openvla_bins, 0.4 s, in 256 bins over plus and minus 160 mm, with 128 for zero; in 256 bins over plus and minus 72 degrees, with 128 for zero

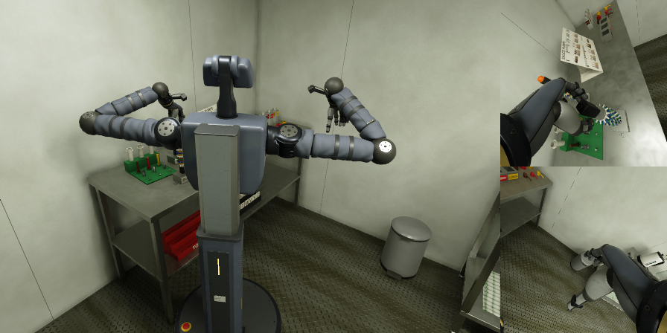R 372 -179 1312, -2 89 46, 59 -36 72, 96, tips 15 -12 123, 21 106 124, 4 106 125, -13 107 122, -28 104 102. L -364 -209 1476, -2 89 46, -23 44 -87, 42, tips 14 -18 124, 24 -76 125, 6 -75 125, -10 -40 66, -21 -39 60. Base. Camera 1613, 2 -89 -46

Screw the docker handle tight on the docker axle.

128 128 128 128 128 128 255 128 128 128 128 128 128 128 128 128 128 128 128 128 128 128 128 128 128 130 55 90 112 128 128 128 128 128 128 128 128 128 128 128 128 128 128 128 128 128 128
